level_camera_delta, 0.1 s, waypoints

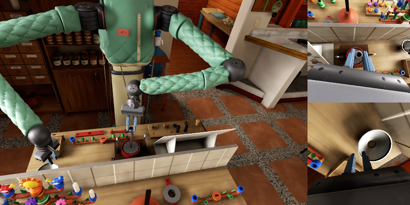R -464 888 516, 0 100 0, -31 0 -95, 20. L -56 704 605, -3 82 -57, -100 0 6, 24. Base. Camera 975, 6 65 76, 100 -9 0

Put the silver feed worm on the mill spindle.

R500500500500500499500 L500505501500500500490 B500500500
